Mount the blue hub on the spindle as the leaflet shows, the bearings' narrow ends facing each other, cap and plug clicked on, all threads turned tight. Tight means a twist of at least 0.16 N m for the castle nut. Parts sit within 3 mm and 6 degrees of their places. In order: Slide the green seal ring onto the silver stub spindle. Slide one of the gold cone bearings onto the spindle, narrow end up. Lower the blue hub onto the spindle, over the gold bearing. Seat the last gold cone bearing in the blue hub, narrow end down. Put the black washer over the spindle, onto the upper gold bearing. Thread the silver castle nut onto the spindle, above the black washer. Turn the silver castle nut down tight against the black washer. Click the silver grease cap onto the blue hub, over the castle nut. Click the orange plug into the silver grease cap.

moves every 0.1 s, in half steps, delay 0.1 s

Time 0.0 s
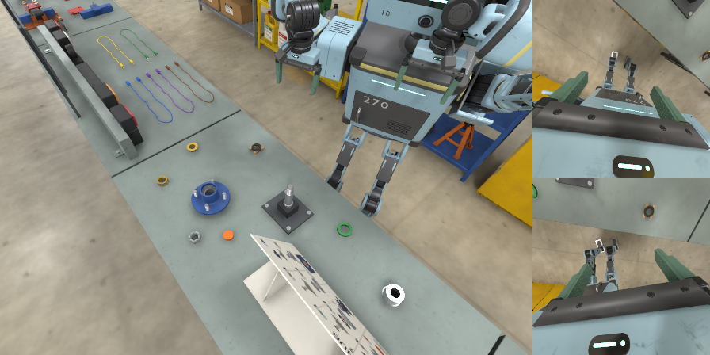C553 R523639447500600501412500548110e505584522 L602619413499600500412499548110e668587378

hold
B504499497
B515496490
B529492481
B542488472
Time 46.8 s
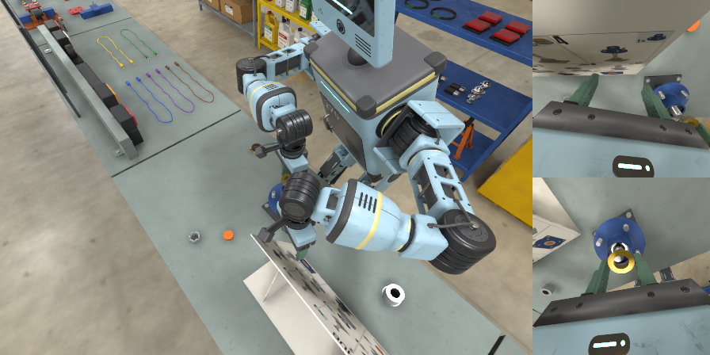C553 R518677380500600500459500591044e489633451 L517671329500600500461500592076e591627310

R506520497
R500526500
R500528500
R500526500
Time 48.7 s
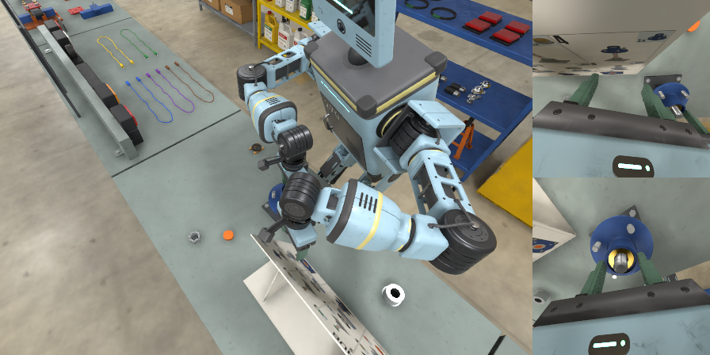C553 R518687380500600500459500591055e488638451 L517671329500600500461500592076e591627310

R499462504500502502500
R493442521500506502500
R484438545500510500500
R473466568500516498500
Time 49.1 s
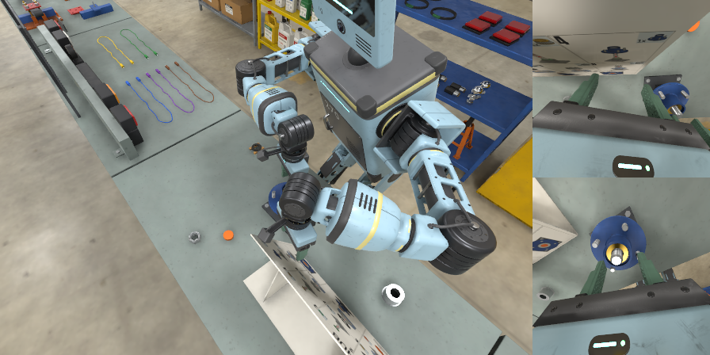C553 R516676387499600500464500593056e486633455 L517671329500600500461500592076e591627310

R465500586500520500500e446502576
R461524596500522500500e445512586
R461530598500524500500
R460534602502526500500
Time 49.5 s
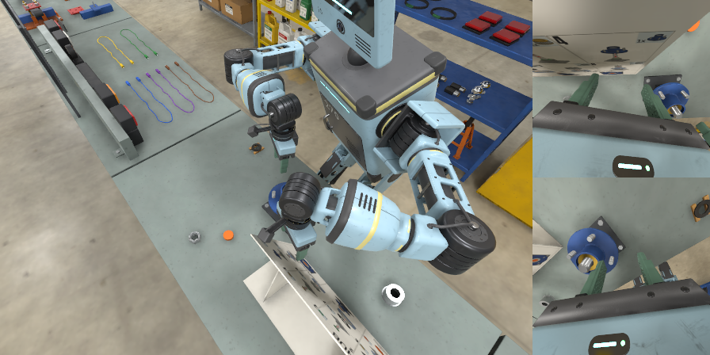C553 R509680405499600499479501598056e474635473 L517671329500600500461500592076e591627310

R459534600502524500500
R459534598502524498500
R461534598500524498500
R461534600500524500500e486516615
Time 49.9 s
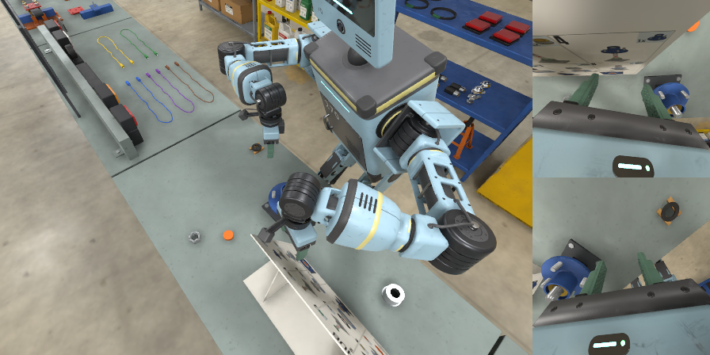C553 R500688429500600499499501600056e468641497 L517671329500600500461500592076e591627310

R459534600502524500500
R461536598502524500500
R464544590500522500500
R471560571500516500500
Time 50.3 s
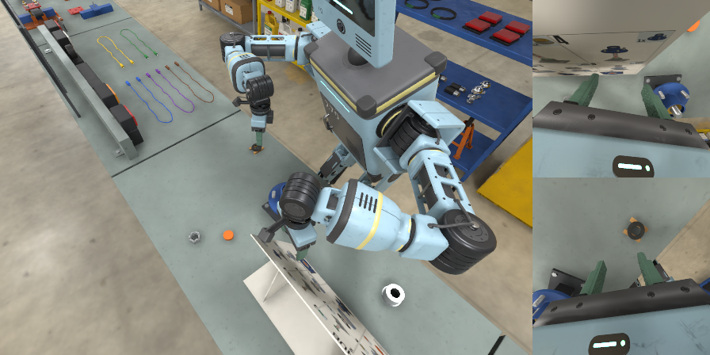C553 R493695448500600499515501599056e469646521 L517671329500600500461500592076e591627310

R479574549502512500500
R487570526
R495550507
R500526500
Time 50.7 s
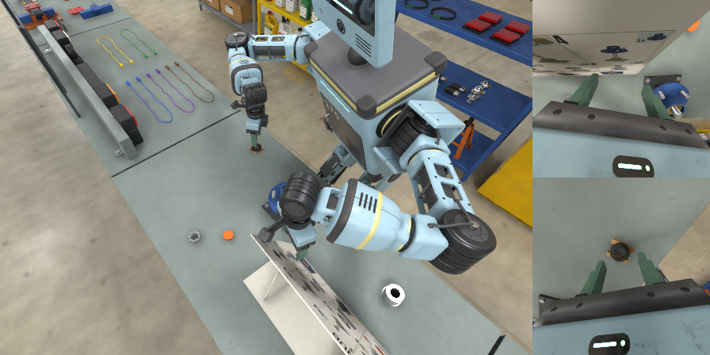C553 R490709455500600500520500598056e472653530 L517671329500600500461500592076e591627310

hold
hold
hold
hold
R498516498500496500500e500500498
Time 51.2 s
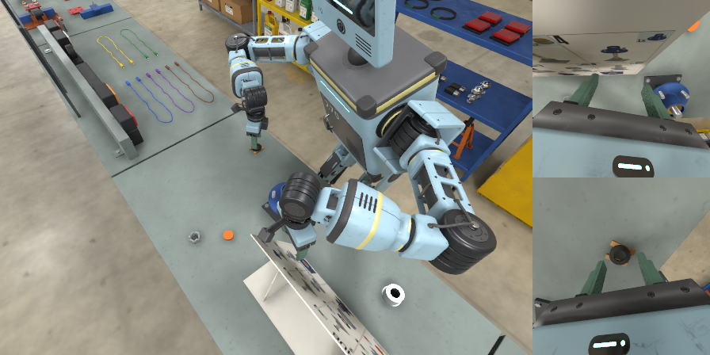C553 R490710455500600500520500598056e472653530 L517671329500600500461500592076e591627310

R497532496498494500500
R499532496
R500524498500498500500
R500518500
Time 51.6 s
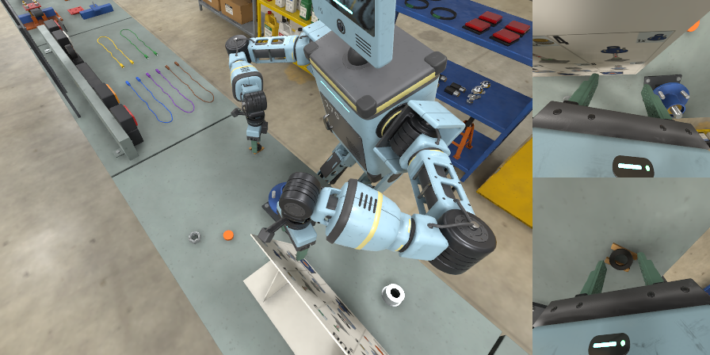C553 R490716454500600500517500599056e472656529 L517671329500600500461500592076e591627310

R500514500
hold
R500506500500500500497
hold
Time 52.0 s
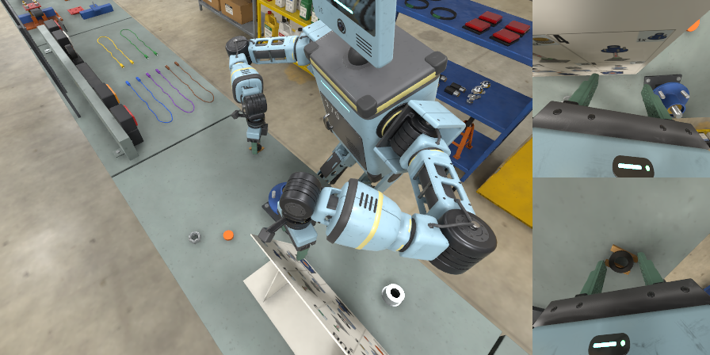C553 R490717454500600501516499599054e472656529 L517671329500600500461500592076e591627310

hold
hold
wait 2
R500506498498500500460
R500506498498500500460
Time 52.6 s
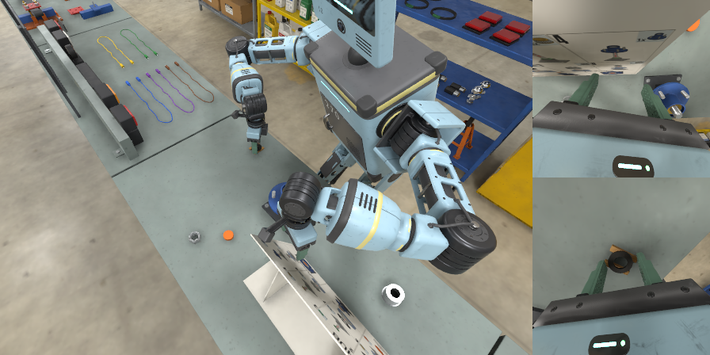C553 R490717454500600501516499599041e472656529 L517671329500600500461500592076e591627310

R499506496498502500460
R497506496498502500490
R500498498498500500490
R500482500498500500490
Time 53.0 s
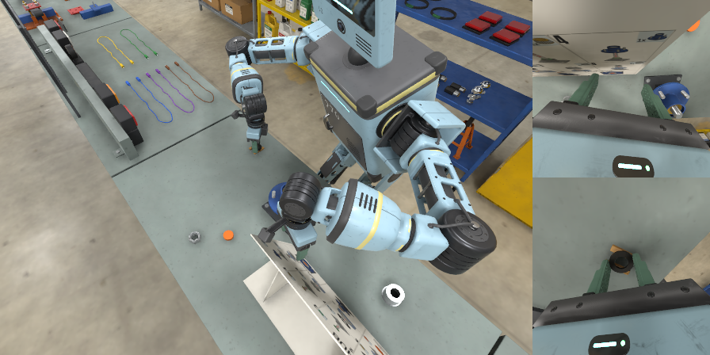C553 R490717454500600500517500599040e472656529 L517671329500600500461500592076e591627310

R501452494
R506422483
R515412462e483454452
R526424438e481458422
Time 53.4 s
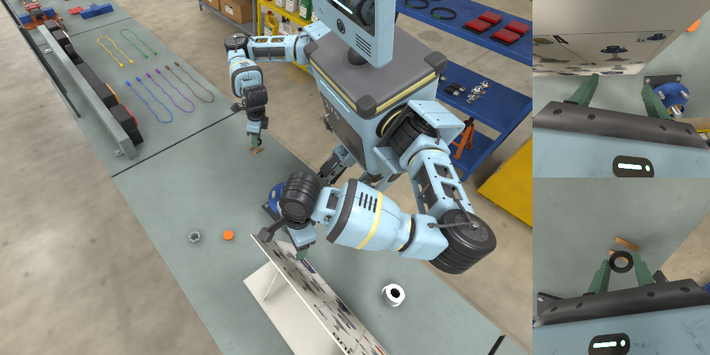C553 R492701448500600500517500599040e470650524 L517671329500600500461500592076e591627310

R533440417e484468399
R536456406500502500500
R537464402
R537466404
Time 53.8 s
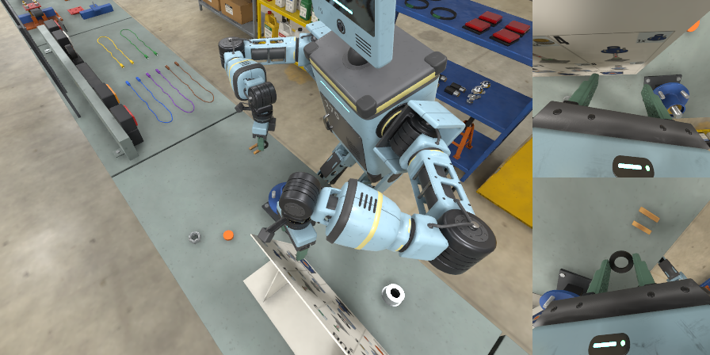C553 R499691428500600500518500598040e468644501 L517671329500600500461500592076e591627310

R539464402
R537466402500502500500
R537466402
R537466402498502500500e538470406
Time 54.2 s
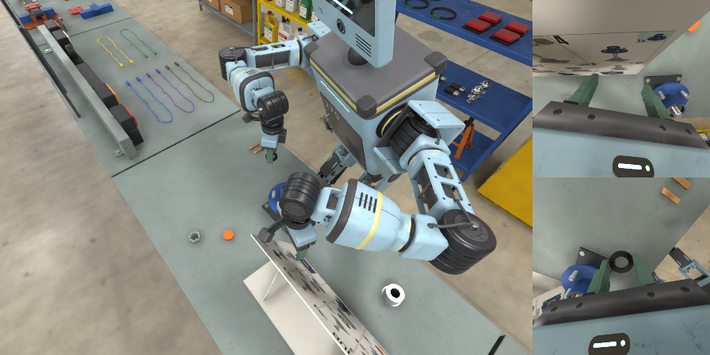C553 R506685409500600501519499598040e473640478 L517671329500600500461500592076e591627310

R537466404
R536468406
R530472421
R521480445500502500500
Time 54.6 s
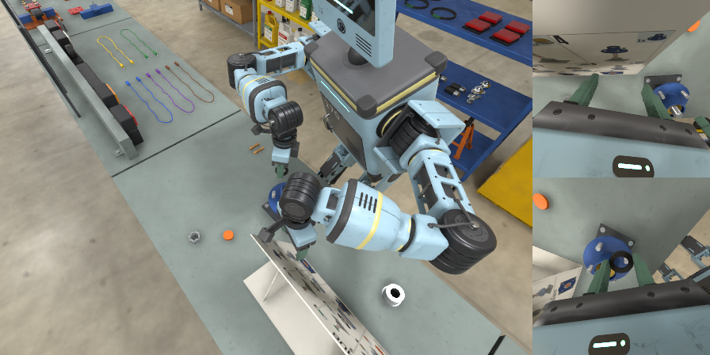C553 R513678389500600500520500598040e483634459 L517671329500600500461500592076e591626310

R510488468
R504496487
hold
hold
